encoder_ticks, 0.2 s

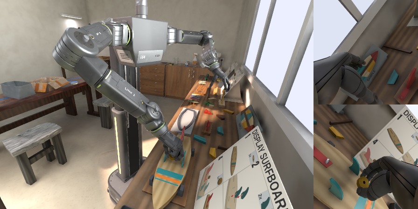R joints 79 55 -127 102 14 -24 79, 475 -239 99, 0 0 -100, 91 42 0, 19, tips 13 22 104, 20 54 105, 4 54 105, -9 36 47, -18 35 42. L joints 94 73 -117 134 36 -60 80, 433 253 261, -1 0 -100, -100 -2 1, 81, tips 13 10 103, 18 -89 104, 3 -90 105, -11 -90 102, -24 -88 86. Torso joints 900. Base. Camera 737 -643 517, -61 69 -39, 75 66 2
2942,2677,598,3209,2212,1779,2950,19,13,22,104,20,54,105,4,54,105,-9,36,47,-18,35,42,3117,2882,713,3572,2456,1362,2954,81,13,10,103,18,-89,104,3,-90,105,-11,-90,102,-24,-88,86,900,0,0,2048

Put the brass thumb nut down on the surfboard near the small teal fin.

2912,2690,617,3144,2212,1816,2961,5,15,40,99,19,46,103,4,47,102,-9,36,47,-18,35,42,3117,2882,713,3572,2456,1362,2954,81,13,10,103,18,-89,104,3,-90,105,-11,-90,102,-24,-88,86,900,0,0,2048
